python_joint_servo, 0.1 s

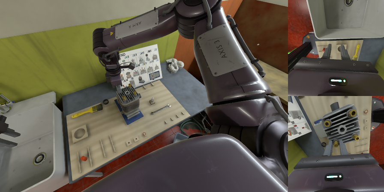R joints 118 16 -128 85 -63 29 -101, 545 -101 1041, 0 0 -100, -98 21 0, 22. L joints 131 57 -137 100 -75 18 29, 477 362 1053, 0 0 -100, 99 -13 0, 30. Torso joints 795. Base. Head -28 52. Camera 123 -33 1499, 54 -29 -79, -47 -88 0
right.servo_j([2.055, 0.276, -2.226, 1.488, -1.097, 0.501, -1.755])
right.gripper.move(0.022)
left.servo_j([2.286, 1.002, -2.399, 1.748, -1.311, 0.316, 0.507])
left.gripper.move(0.030)
torso.move(0.795)
base.move(0.000, 0.000, 0.000)
head.move(-0.490, 0.908)

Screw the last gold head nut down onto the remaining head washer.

right.servo_j([2.061, 0.273, -2.237, 1.492, -1.082, 0.507, -2.153])
right.gripper.move(0.000)
left.servo_j([2.284, 1.003, -2.399, 1.748, -1.310, 0.315, 0.507])
